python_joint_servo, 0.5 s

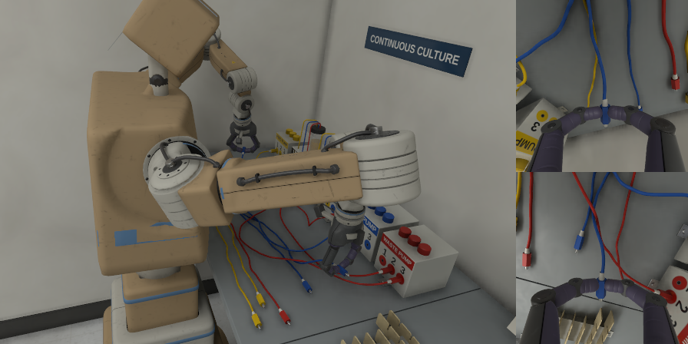R joints 118 37 -117 116 -69 10 149, 375 -260 68, 5 2 -100, 95 31 5, 6, tips 0 -12 129, 0 10 130. L joints 127 42 -131 128 -77 -5 143, 364 384 75, 20 30 -93, -89 45 -5, 6, tips 0 15 130, 0 -7 131. Torso joints 422. Base. Camera -56 -786 635, 34 82 -46, 94 -34 7
right.servo_j([2.058, 0.643, -2.045, 2.026, -1.212, 0.180, 2.595])
right.gripper.move(0.006)
right.move_thumb(0.000, -0.012, 0.129)
right.move_index(0.000, 0.010, 0.130)
left.servo_j([2.216, 0.733, -2.285, 2.240, -1.344, -0.092, 2.493])
left.gripper.move(0.006)
left.move_thumb(0.000, 0.015, 0.130)
left.move_index(0.000, -0.007, 0.131)
torso.move(0.422)
base.move(0.000, 0.000, 0.000)

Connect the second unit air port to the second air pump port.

right.servo_j([2.045, 0.558, -2.018, 1.916, -1.150, 0.194, 2.215])
right.gripper.move(0.000)
right.move_thumb(0.000, 0.009, 0.113)
right.move_index(0.000, -0.021, 0.102)
left.servo_j([2.163, 0.713, -2.169, 2.157, -1.192, -0.057, 2.137])
left.gripper.move(0.000)
left.move_thumb(0.000, 0.003, 0.122)
left.move_index(0.000, 0.013, 0.117)
